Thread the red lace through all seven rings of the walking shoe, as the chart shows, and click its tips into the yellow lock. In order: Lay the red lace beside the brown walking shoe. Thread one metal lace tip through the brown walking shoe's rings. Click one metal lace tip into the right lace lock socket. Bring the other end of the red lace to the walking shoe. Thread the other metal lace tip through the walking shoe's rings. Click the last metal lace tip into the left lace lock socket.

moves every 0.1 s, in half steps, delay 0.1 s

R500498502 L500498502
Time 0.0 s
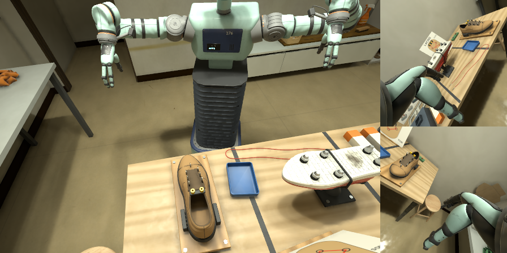C548 R423603405500600500486500401080t513490603i518589604m503590605e399591490 L615602420500600500514500599081t513510603i518411604m503410605e665596486

B501497502
B502489507
B504478514
B506468521
R487502503 L487492503 B509459527
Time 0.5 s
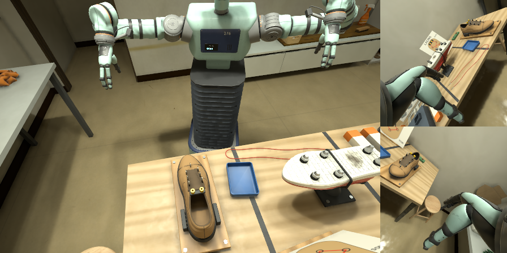C548 R421603402500600500489500401080t513490603i518589604m503590605e394591487 L613602422499600500511500599081t513510603i518411604m503410605e661596489

B511451532
B512444536
B513440538
B513438540
B514437541
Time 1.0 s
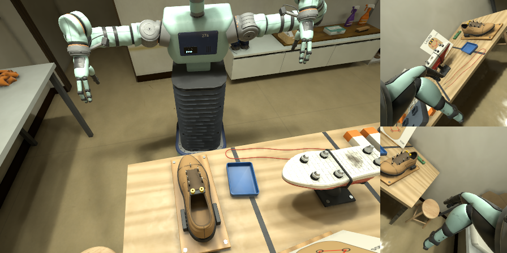C548 R406603384500600500503500400080t513490603i518589604m503590605e371591466 L593602430500600500498500600081t513510603i518411604m503410605e635596502

B514438540
B512442538
B511448534
B510454529
B508462524
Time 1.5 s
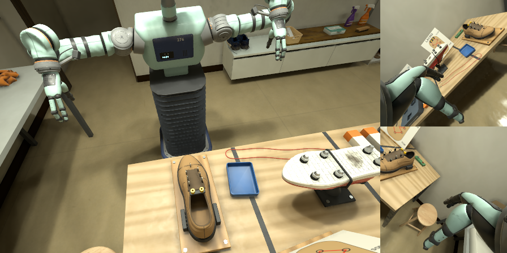C548 R393603363500600500517500401080t513490603i518589604m503590605e348591439 L572601436500600500483500599081t513510603i518411604m503410605e603596514

B506472519
B503482512
hold
hold
hold
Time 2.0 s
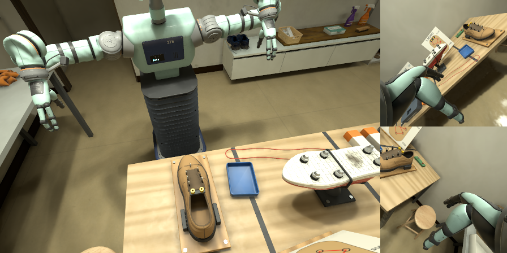C548 R390603356500600500522500402080t513490603i518589604m503590605e339591426 L565602437500600500478500598081t513510603i518411604m503410605e590597517

hold
hold
hold
hold
hold
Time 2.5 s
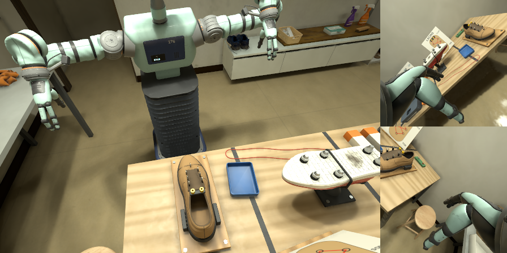C548 R391603356500600500522500402080t513490603i518589604m503590605e339591427 L566602437500600500478500598081t513510603i518411604m503410605e590596517

hold
Rm500499500
Ri498500500m500487500
Ri497500500m500460488
Ri496500500m501453471
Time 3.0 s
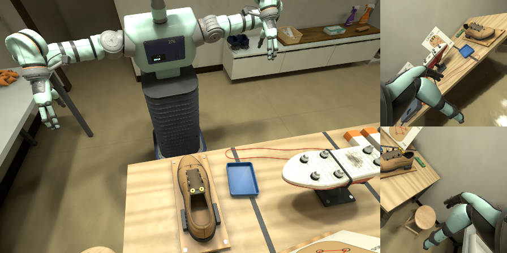C548 R391603356500600500522500402080t513490603i517589604m503582605e339591427 L566602437500600500478500598081t513510603i518411604m503410605e590596517

Ri497500500m502463460
Ri498500500m502484468
hold
hold
hold
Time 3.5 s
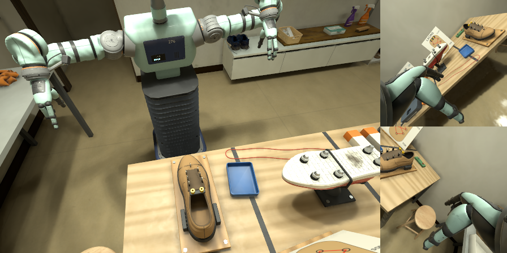C548 R391603356500600500522500402061t513490603i513589604m505537563e339591427 L566602437500600500478500598081t513510603i518411604m503410605e590596517

Lm500501500
Li498500500m500513500
Li497500500m500540488
Li496500500m501547471
Li497500500m502537460
Li498500500m502516468
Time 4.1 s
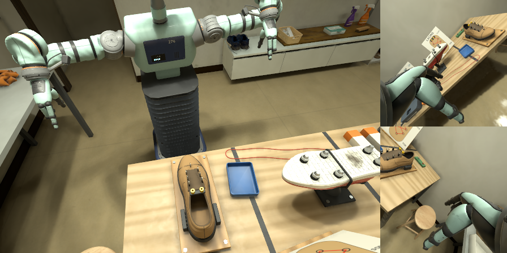C548 R391603356500600500522500402061t513490603i513589604m505537563e339591427 L566602437500600500478500598065t513510603i514411604m504454587e590596517

hold
hold
hold
R519494488488508499500t500505501i500495501 L503492486497510503500t500495501i500505501
R544492474474516495500t500509500i499490499 L510488468496522509500t500491500i499510498
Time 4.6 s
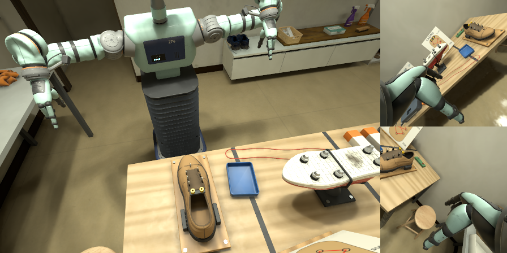C548 R391603356500600499521499402061t513490603i513589604m505537563e339591427 L566602437500600500480500598061t513510603i513411604m505463563e590596517

R565488463463520492500t500512495i500489495 L517486451491532512500t500488495i500511495
R579484456453522490500t500513489i500488488 L520482439486538515500t500487489i500512488
R588482454444520484500t500512487i500489488 L524480432478538513500t500488487i500511488
R593484458439516480500t500511491i500490492 L527480428472538511500t500489491i500510492
R591484466438510478500t501511495i501490497 L524480430469534509500t501489495i501510497
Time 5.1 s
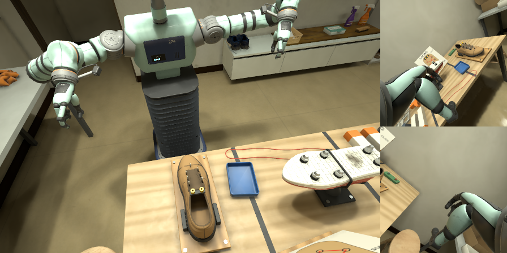C548 R412599342506591458500458409032t513508594i513569593m505537563e347599415 L571597420486599490512512599032t513492594i513431593m505463563e591594511

R590484471440500476500t501510498i501491499 L526480432466528504500t501490498i501510500
R590482478442484477500t501511499i501488500 L528480431463524501500t501489499i501511500
R591482482445470480500t501509500i501495500 L534478430461518500500t501491500i501505500e504502460
R585482489456456485500i501495500 L538478431466510504500i501505500e508528446
R580480496471444493500t500504500i500497500e502502499 L538482431476508506500t500498500i500501500e506538427
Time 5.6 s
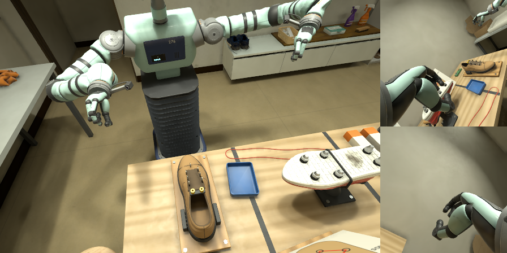C548 R439594334530555422496419441011t514523591i514556592m505537563e361616406 L580592399477591464533542585011t514477591i514444592m505463563e592591502

R573474506486436497500t499497499i501493498m500500499e492466498 L539484429488506505500t499503499i501507498m500500499e500532405
R564468516500434498500t499496500i500498500m500499500e491438496 L543486428503502505500t500504500i500501500m500501500
R553456534519442499500t500501500 L552486433518496501500t500500499i500501500
R543448550533454498500t501506498i501495498m500500499 L564486444531488493500t501492497i501506497m500500499
R528442559544474499500t501501500i500501500m499500500 L571482471536476487500t500499500i500499500m500499500
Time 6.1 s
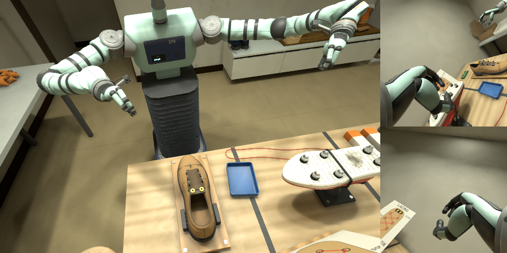C548 R460585339569553450523419446008t514524591i515552591m505536563e360604405 L594589380473591468533540585009t514477590i515447591m505464563e590595475

R515440564549494500500t500501499i500499499 L573480496538468481500t500499501
R503446569548508506500t500500501i499503501m500500501 L572480516533466475500m500500501
R497454567543516509500 L567480528527466474500
R496464557535516509500 L555482528522470477500
R495474542527512509500 L541486525517476482500
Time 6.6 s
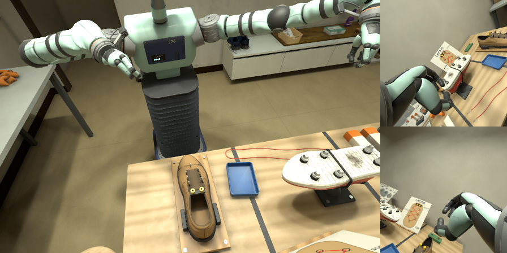C548 R463572357567570475522449417005t515526591i515552591m505536563e360578408 L615586382494600492511508599007t514475591i515447591m506463563e579578456

R494484523513506505500 L519490513509486488500
R496494507503502503500 L503494505
R498498501 L497496503
hold
hold
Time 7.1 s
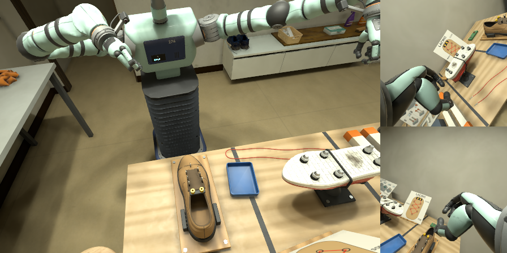C548 R462571361564574479520458412005t515526591i515552591m505536563e361572410 L620585384501600498503502600007t514475591i515446591m506463563e577574455

hold
R497496503
R495494505
hold
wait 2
R498504500 L495504503
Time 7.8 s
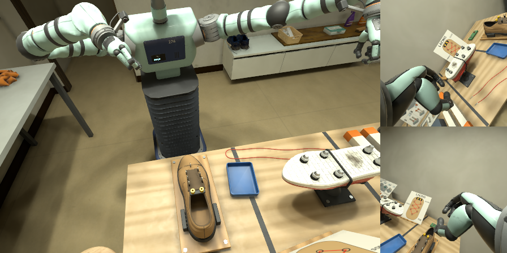C548 R462570361564574479520458412005t515526591i515552591m505536563e361572410 L620585384502600498503502600007t514475591i515446591m506463563e577574455

R498516500e505524489 L496518501e504528491
R500530498502500500500e505546481 L498532500502500500500e506546485
R501542496e506556477 L497542497e513560491
R499546498e501558480 L497548497e519568499
R498548501e502562478 L498548501e518570494
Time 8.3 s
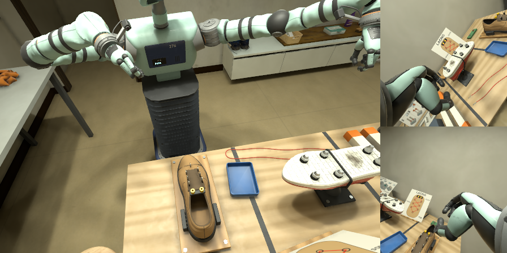C548 R462577360563575480520459411005t515526591i515552591m505536563e361580407 L620592383501600499502501600007t514475591i515446591m506463563e580583454

R498534501e503552480 L497534503500500500500e511554490
R497528503e504542483 L497528505e510546494
R497532503e504546483 L497532505e510550492
R500538502e506556477 L497538503e511556488
R500540500502500500500e506558477 L496538499e510556486
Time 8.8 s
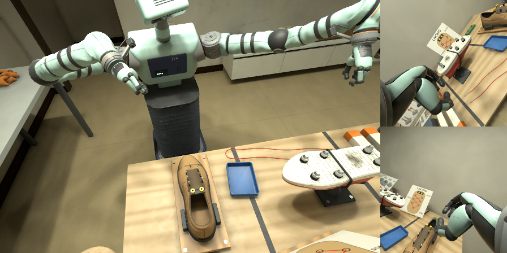C548 R462589360563575480520458411005t515526591i515552591m505536563e361594402 L620604383502600499502501600007t514475591i515446591m506463563e585600454

R498540500e506558477 L496540499e509560488
R498536501e505554479 L497536503e509554488
R497528505e504546483 L499528506e506546491
R497528505e505548481 L496528507e508544492
R497534503e505554479 L497534505e507550489
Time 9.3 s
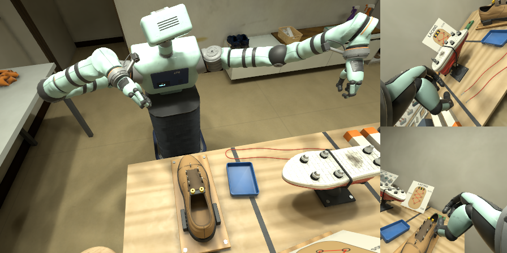C548 R462601359563575480520459411005t515526591i515552591m505536563e362609397 L620616382502600499502501600007t514475591i515446591m506463563e588616453

R500530502e505548479 L498530501e505546487
R500524502e506540483 L497524503e505538489
R497524505498500500500e504542483 L497524505e506540491
R496524507e505546481 L496522507e506540491
R496518507e507540481 L496516507498500500500e504534491
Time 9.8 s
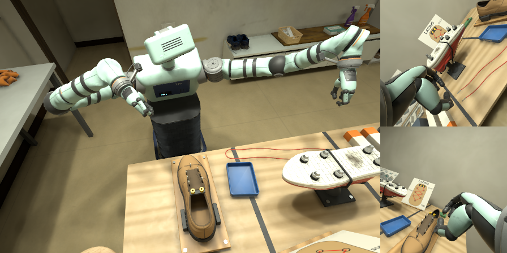C548 R462609360563575480520459411005t515526591i515552591m505536563e363621392 L620624383502600499502501600007t514475591i515446591m506463563e590628452

R496506507499500498500e511534482 L496504507e500528484
R498494508 L496496507
L495492505
hold
R497502503 L497500503
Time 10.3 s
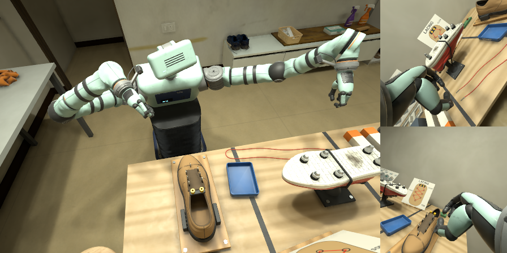C548 R462611361564574479520458412005t515526591i515552591m505536563e365626389 L620626384502600498502502600007t514475591i515446591m506463563e591633451

L498502500500500500500
L496516501t500499500i500501500
L489550510500502502500
L485580519501502502500
L481590524501502502500e511502600
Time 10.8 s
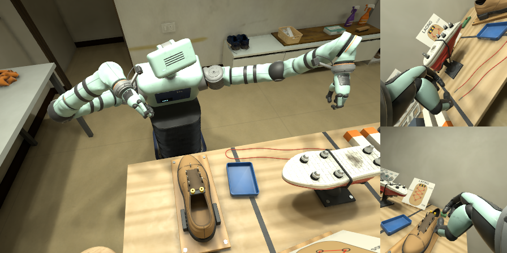C548 R462612361564574479520458411005t515526591i515552591m505536563e364627389 L618631385502600498503502600007t514474591i515447591m506463563e593636456

L476590521501504502500e489440607
L475588518501506502500
L485584511
L499578479499500504500
L511572449
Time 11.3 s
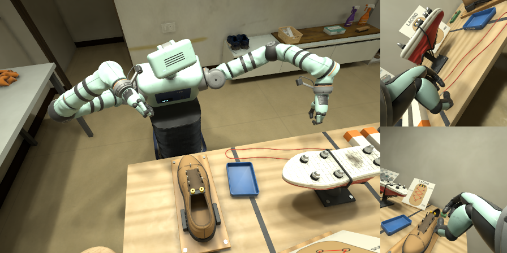C548 R462611361564574479520458412005t515526591i515552591m505536563e365627389 L613656389501600500506500600006t514474591i515447591m506463563e590623479

L517568440
L514552446
L507530456
R495496505 L503514464
L505510466
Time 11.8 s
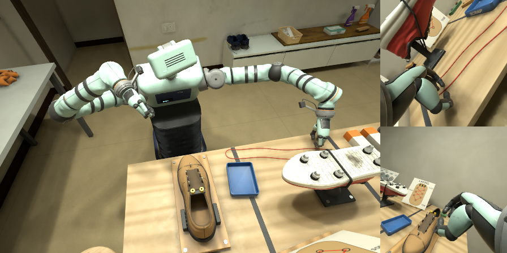C548 R462612361564574479520458412005t515526591i515552591m505536563e365627389 L617673374499600500506500600006t514474591i515447591m506463563e596645465

L503510472500500498500
L502504486
hold
hold
hold
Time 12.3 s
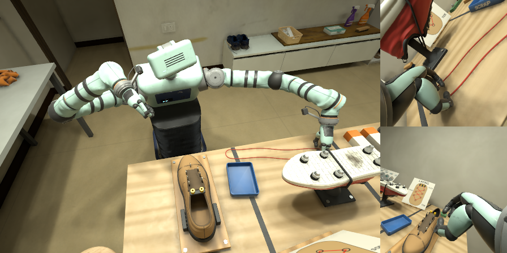C548 R462612361564574479520458411005t515526591i515552591m505536563e365627389 L618675368499600500506500600006t514474591i515447591m506463563e595649457

L498498501
hold
hold
hold
L497494503
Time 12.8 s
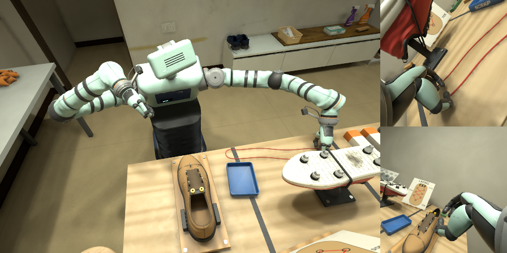C548 R462612361564574479520458411005t515526591i515552591m505536563e365627389 L618675368499600500506500600006t514474591i515447591m506463563e595649457

L497492505
hold
L497496503
hold
hold
L499510506
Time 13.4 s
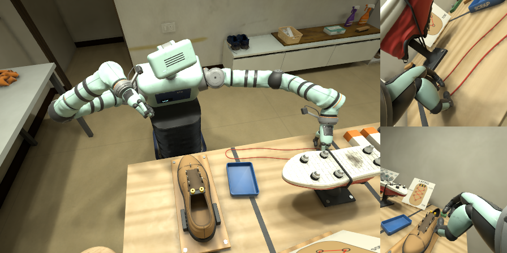C548 R462612361564574479520458412005t515526591i515552591m505536563e365627389 L618675369499600500506500600006t514474591i515447591m506463563e595649458

L498522508500500498500
L499522506
L499516504
L498512501
Lt501500500i500501500
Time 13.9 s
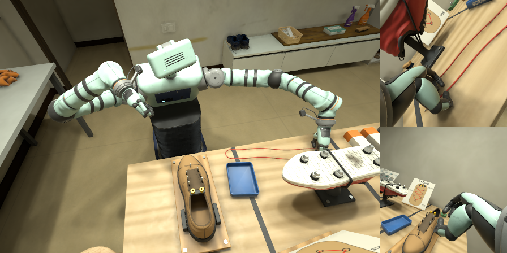C548 R462612361564574479520458412005t515526591i515552591m505536563e365627389 L618678369500600500505500600005t514473590i515447590m506463563e596650459

Lt501498499i500503500m500500498
Lt501495499i501505499m500500497
Lt501495499i501505499
L499506504m500500497
L499502504i500502501m500500497
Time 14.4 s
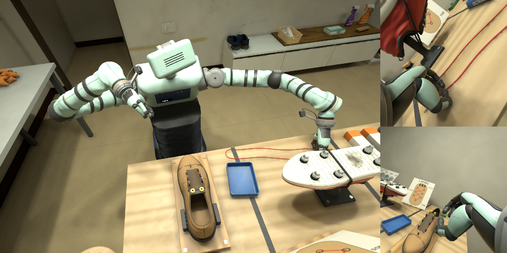C548 R462612361564574479520458411005t515526591i515552591m505536563e365627389 L618679369500600500505500600000t515470588i516451589m506463560e596650459

Lt500501501i499500502
Lm500500497
Lt500501502
Li500499502m500500499
Lt500501501m500500501
Lt500502501m500500503
